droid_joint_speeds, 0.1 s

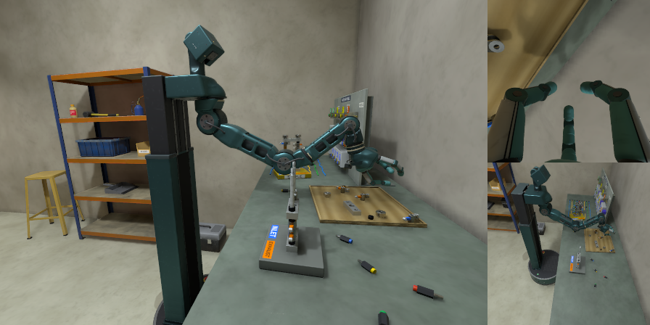R joints 4 55 74 -2 -111 -15, 762 -27 107, 84 8 -54, 52 18 84, 45, tips 0 -31 153, 26 15 153, -27 16 153. Torso joints 543. Base. Camera 412 -929 342, -21 96 -20, 98 21 -3

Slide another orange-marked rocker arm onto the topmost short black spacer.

[-0.05, 0.00, 0.00, -0.53, 0.09, -1.35, 0.69, 0.000, 0.000, 0.000, 0.000, 0.000, 0.000, 0.000, 0.000, 0.000, 0.000, 0.000, 0.000, 0.00]
